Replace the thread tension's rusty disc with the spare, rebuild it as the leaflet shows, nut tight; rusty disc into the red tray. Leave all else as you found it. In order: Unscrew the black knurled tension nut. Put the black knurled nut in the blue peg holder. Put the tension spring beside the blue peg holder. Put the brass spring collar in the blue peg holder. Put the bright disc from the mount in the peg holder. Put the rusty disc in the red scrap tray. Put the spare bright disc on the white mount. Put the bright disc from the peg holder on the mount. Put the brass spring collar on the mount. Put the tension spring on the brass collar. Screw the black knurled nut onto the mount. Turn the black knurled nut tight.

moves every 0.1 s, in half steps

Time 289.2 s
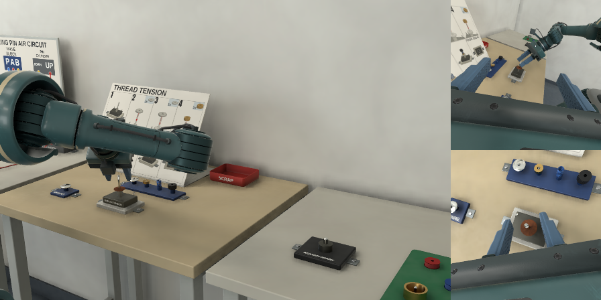C518 R425630596504577564600500494045e480587512 L352591626592507462463493407110e269617586

R500534500
R500516498
hold
hold
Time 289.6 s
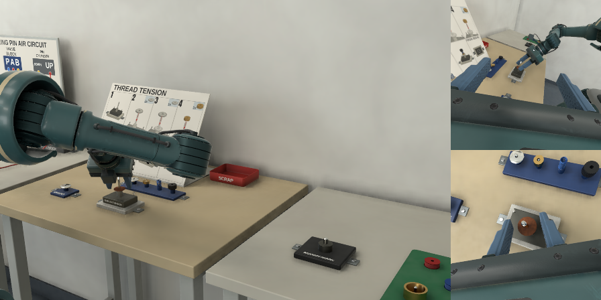C518 R425634596504577564600500494045e479589511 L352591626592507462463493407110e269617586

hold
R500500500500500500460
R500500500500500500460
R500500500500500500461
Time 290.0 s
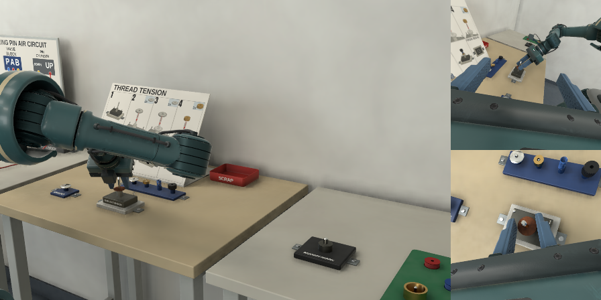C518 R425634596504577564600500494031e479589511 L352591626592507462463493407110e269617586

hold
hold
hold
R500488500
R500470502
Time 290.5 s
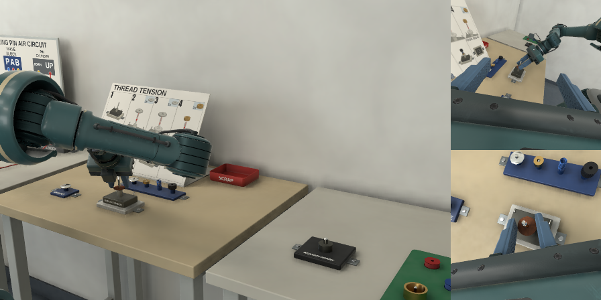C518 R424633596504577564600500494031e479588511 L352591626592507462463493407110e269617586

R500450502
R500438502
R510442505500502500500
R529454514502504500500e508470495
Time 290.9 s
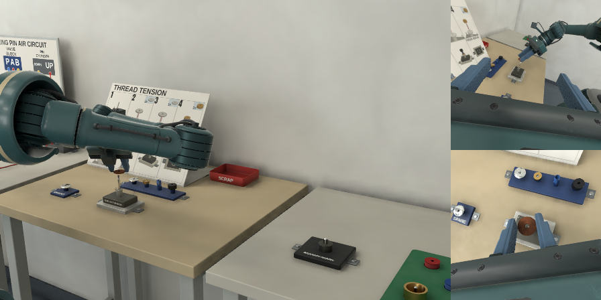C518 R426621597505577564600500493031e480584513 L352591626592507462463493407110e269617586

R554472526502506500500
R577486536502508500500
R594494542502510500500
R598496544502510500500
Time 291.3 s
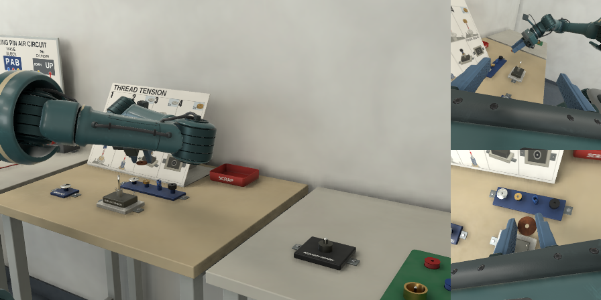C518 R440618603508576565599500488031e482579509 L352591626592507462463493407110e269617586

R598498544504510500500
R598500544504510498500
R596500544502510498500
R594500546502510500500
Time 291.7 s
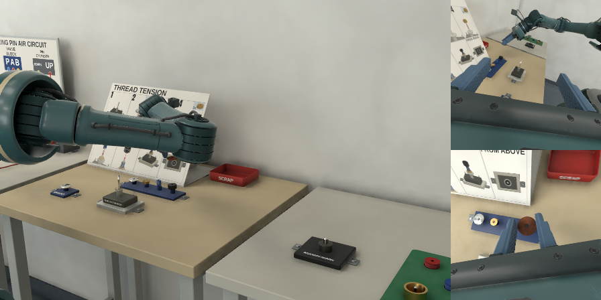C518 R460618613513575565598500481031e482579508 L352591626592507462463493407110e269617586

R594500550504510500500e498496520
R594500550504510498500
R591500553502508498500
R589500557502508500500
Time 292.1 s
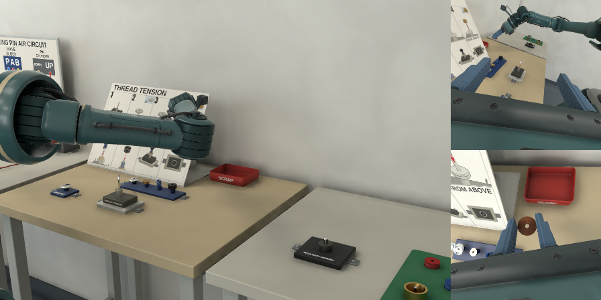C518 R480618624518574565597500474031e481578514 L352591626592507462463493407110e269617586

R585500559504510500500
R583500563504510498500
R577512564504510498500
R573530562502510498500
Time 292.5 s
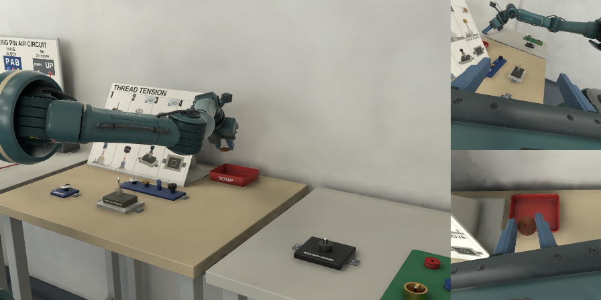C518 R500620639523572565594500467031e477580527 L352591626592507462463493407110e269617585

R560552551502510498500
R541570537504510498500
R522574518504508498500
R509556507
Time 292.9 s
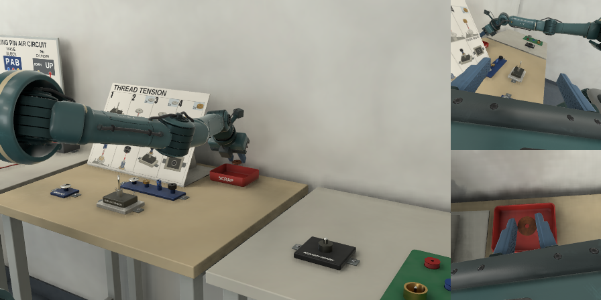C518 R508633646527571565592500461031e469585539 L352591626592507462463493407110e269617585

R500534502500502500500
hold
hold
R500500500
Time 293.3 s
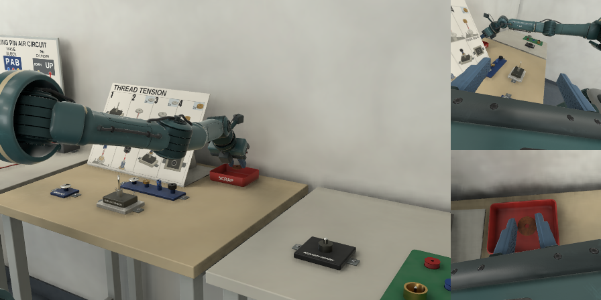C518 R508636646528571565592500461031e467586540 L352591626592507462463493407110e269617586

hold
hold
R500520502
R500540502
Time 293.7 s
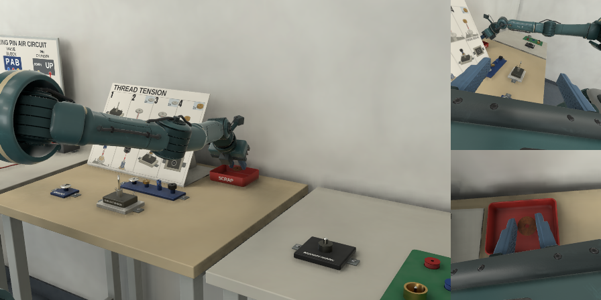C518 R508637646528571565592500461031e467587541 L352591626592507462463493407110e269617586

R500546502
R500538502
R498524500
hold
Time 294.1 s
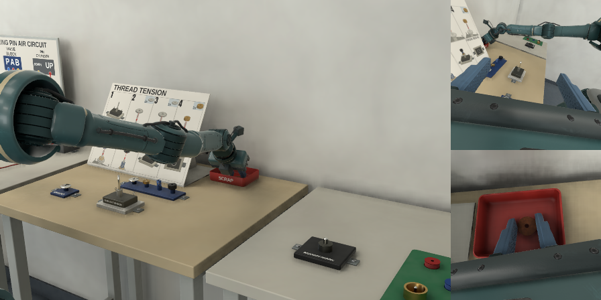C518 R508645647528571565592500460031e463590543 L352591626592507462463493407110e269617585

hold
R500500500500500500511
hold
hold
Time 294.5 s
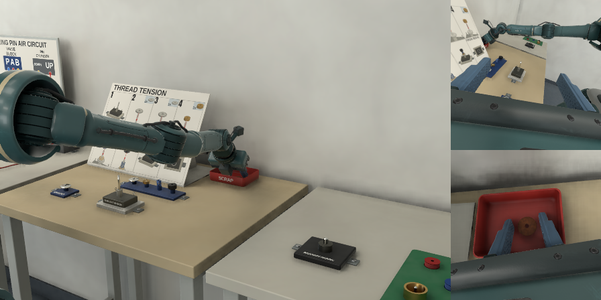C518 R508645647528571565592500460042e464590543 L352591626592507462463493407110e269617585

hold
R500496500
R502476500
R502450500
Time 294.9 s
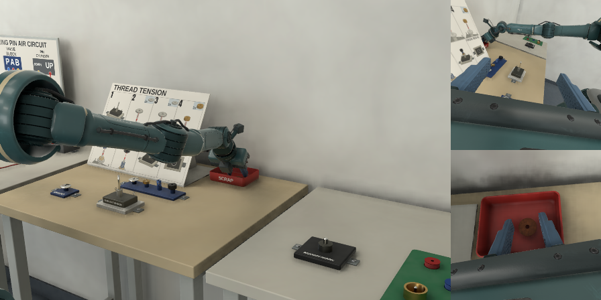C518 R508642647528571565592500461042e464589543 L352591626592507462463493407110e269617585

R498422500500496500500
R492406497498492500500
R479402484498490500500
R459412467498490500500
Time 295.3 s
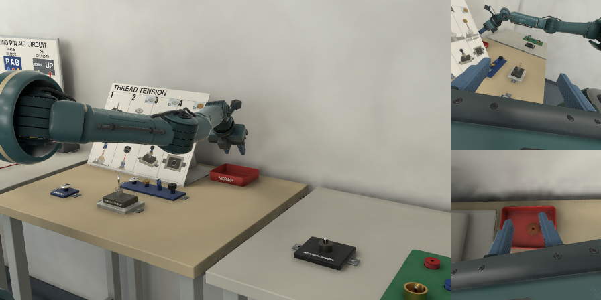C518 R505623644524571566594500466042e471582537 L352591626592507462463493407110e269617585

R440440449498488500500
R425466438498488502500
R416490433498488502500e532488423
R411498437498490502500
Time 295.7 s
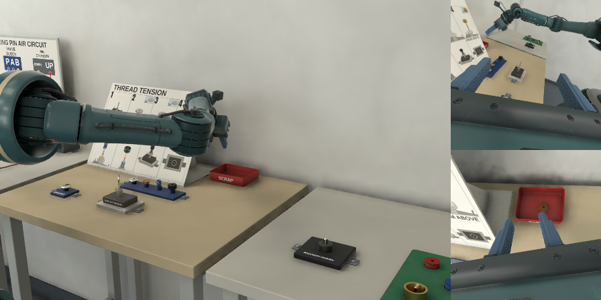C518 R489616631519572567596499474042e479579521 L352591626592507462463493407110e269617586

R405502444496490500500
R400502454496488500503
R393504465498488502500
R387502473498488502500
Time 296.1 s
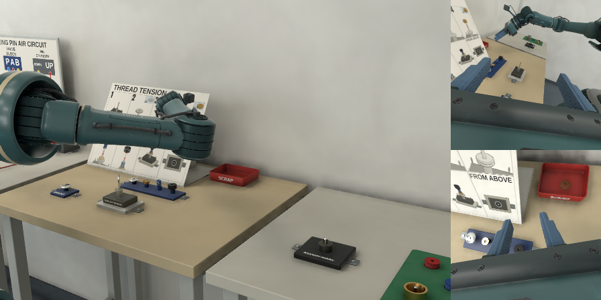C518 R468616621514573567598499481045e482578512 L352591626592507462463493407110e269617586

R388502483498488502500
R389502493498488502500
R390502501498488500500e487508543
R390502505498490500500
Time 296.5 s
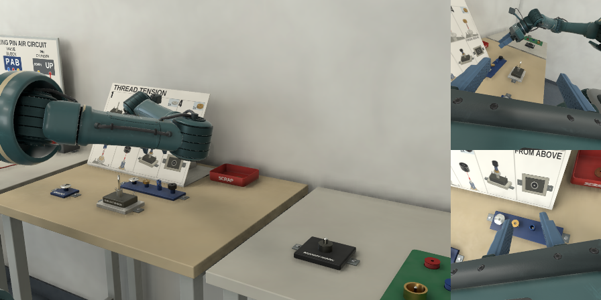C518 R447616620508573567599499489045e480580517 L352591626592507462463493407110e269617586

R388500507498490500500
R386502507496488500500
R388500507498488500500
R388500507498488502500e463510567
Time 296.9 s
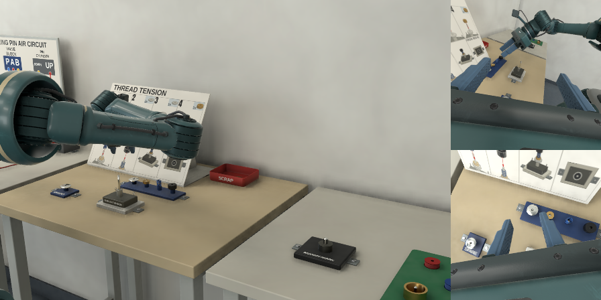C518 R421616621502575567600499497045e474584530 L352591626592507462463493407110e269617586

R390500507498490502500
R390500507498490500500
R390502507498488500500
R390506507500488500500
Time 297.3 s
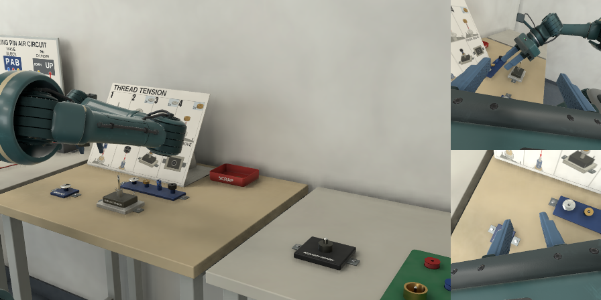C518 R397616622497576565600500506045e464586545 L352591626592507462463493407110e269617586

R396524507500488500500
R408546504498490500500e445522543
R434568503498490502500
R460582501498490500500
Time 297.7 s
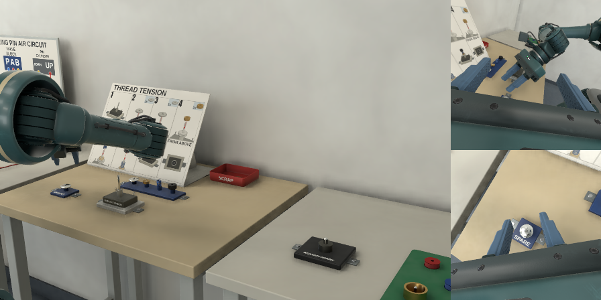C518 R380628623492576564599500513045e452591554 L352591626592507462463493407110e269617586

R482572499498492500500
R494548498500494500500
R498522498
R500508498
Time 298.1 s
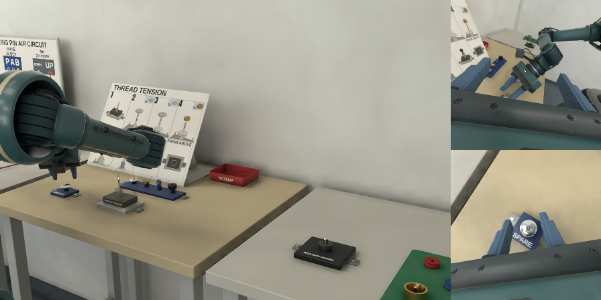C518 R379636623490577564599500516045e451597553 L352591626592507462463493407110e269617586

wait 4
R502500502
hold
hold
hold
